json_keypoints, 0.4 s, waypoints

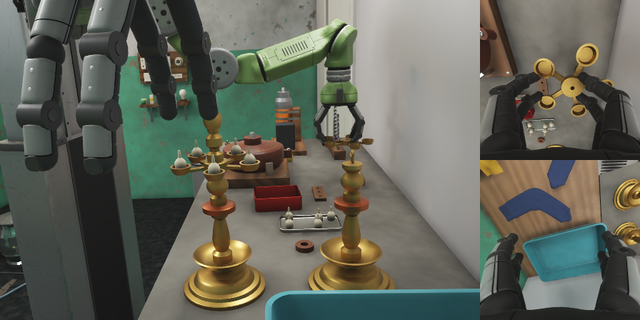R 386 -512 342, 0 0 -100, 0 100 0, 126, tips 18 -74 147, 18 74 147, -18 74 147, -18 -74 147. L 433 360 128, 0 1 -100, 99 15 1, 58, tips 19 36 147, 18 -38 146, -18 -37 146, -18 36 146. Base. Camera 540 -766 391, -31 91 -27, 95 31 -6
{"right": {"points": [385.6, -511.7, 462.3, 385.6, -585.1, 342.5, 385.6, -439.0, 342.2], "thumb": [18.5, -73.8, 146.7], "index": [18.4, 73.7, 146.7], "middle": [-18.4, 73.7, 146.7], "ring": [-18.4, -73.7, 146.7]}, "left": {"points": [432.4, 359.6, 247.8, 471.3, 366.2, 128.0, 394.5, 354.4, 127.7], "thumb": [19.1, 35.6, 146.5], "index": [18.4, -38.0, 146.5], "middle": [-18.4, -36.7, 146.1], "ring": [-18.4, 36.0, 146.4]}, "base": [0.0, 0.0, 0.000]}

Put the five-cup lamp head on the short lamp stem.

{"right": {"points": [385.2, -512.2, 462.2, 385.3, -585.5, 342.3, 385.3, -439.4, 342.1]}, "left": {"points": [448.2, 224.1, 313.6, 477.3, 237.5, 193.8, 419.9, 211.3, 193.5], "thumb": [18.7, 26.0, 144.8], "index": [18.4, -21.9, 143.8], "middle": [-18.4, -22.7, 143.7], "ring": [-18.4, 21.7, 143.7]}}
